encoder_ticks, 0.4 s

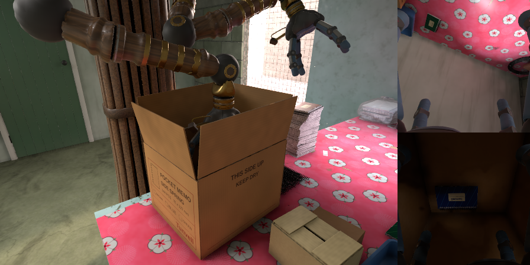R joints 22 58 -110 90 56 -74 -61, 557 28 164, 1 -1 -100, -77 63 -2, 193, tips 0 -107 179, 106 0 179, 0 106 179, -106 1 179. L joints -49 49 101 137 -22 -97 -90, 556 446 435, 53 15 -83, -83 28 -48, 195, tips 0 110 179, 110 0 179, 0 -110 179, -110 0 179. Torso joints 617. Camera 1082 -361 545, -80 46 -39, 52 86 -4
2296,2712,799,3074,2683,1207,1350,193,0,-107,179,106,0,179,0,106,179,-106,1,179,1495,2610,3194,3606,1797,940,1021,195,0,110,179,110,0,179,0,-110,179,-110,0,179,617

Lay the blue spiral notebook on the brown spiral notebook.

2316,2778,855,3187,2746,1112,1384,193,0,-106,179,106,0,179,0,107,179,-107,0,179,1495,2610,3193,3606,1797,940,1022,195,0,110,179,110,0,179,0,-110,179,-110,0,179,617
